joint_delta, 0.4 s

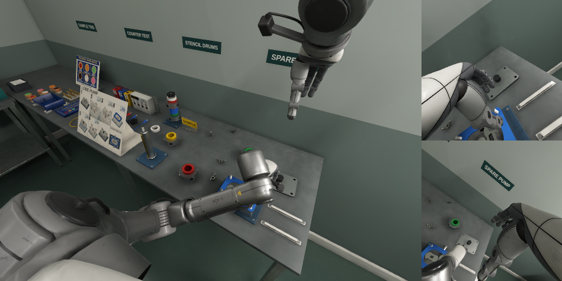R joints 113 36 -71 93 -100 91 -99, 558 73 508, 0 0 -100, 100 0 0, 104, tips 9 -10 133, 25 112 135, 7 113 135, -11 113 131. L joints 23 17 -38 117 5 -90 45, 582 70 137, 3 -9 -100, -99 12 -4, 63, tips 12 -11 134, 26 -92 136, 6 -88 135, -11 -43 71. Torso joints 853. Base. Head 31 41. Camera 128 45 720, 64 39 -66, 52 -85 0

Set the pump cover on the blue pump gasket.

R501500501499501500499500 L623477491313594598417480t501491500i500512500m500510500r500500500 T499 B500500500
